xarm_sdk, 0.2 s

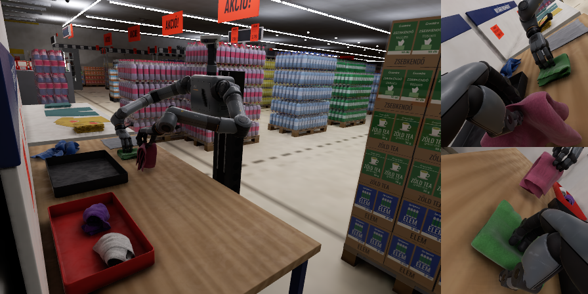R 542 -183 25, 0 15 -99, 3 99 15, 41, tips 17 19 123, 26 76 124, 6 77 124, -15 75 121. L 548 153 148, 13 -34 -93, -35 86 -37, 6, tips 16 -39 122, 25 -61 124, 6 -62 124, -13 -57 121. Base. Camera 1008 1384 537, -58 -76 -29, -80 60 4
right.set_servo_cartesian([542.4, -183.1, 25.3, 171.3, 0.0, 178.1])
right.set_gripper_position(364)
right.move_thumb(17.3, 18.8, 123.2)
right.move_index(26.2, 76.3, 124.2)
right.move_middle(5.6, 76.6, 124.0)
right.move_ring(-15.1, 74.9, 120.9)
left.set_servo_cartesian([548.1, 153.2, 148.1, -158.5, -0.5, -158.3])
left.set_gripper_position(57)
left.move_thumb(15.7, -38.6, 121.7)
left.move_index(24.8, -60.8, 124.4)
left.move_middle(5.6, -62.4, 124.3)
left.move_ring(-13.4, -56.6, 121.4)
base.move(0.0, 0.0, 0.0)

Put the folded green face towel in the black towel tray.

right.set_servo_cartesian([542.4, -180.9, 25.2, 171.7, -0.2, 178.1])
right.set_gripper_position(314)
right.move_thumb(17.3, 21.8, 124.2)
right.move_index(26.4, 72.7, 124.5)
right.move_middle(5.6, 72.6, 125.0)
right.move_ring(-15.1, 69.9, 120.9)
left.set_servo_cartesian([548.3, 153.2, 148.1, -158.4, -0.5, -158.2])
left.set_gripper_position(0)
left.move_thumb(18.1, -47.0, 119.2)
left.move_index(23.8, -52.2, 121.4)
left.move_middle(5.6, -57.5, 122.2)
left.move_ring(-13.5, -56.2, 121.3)
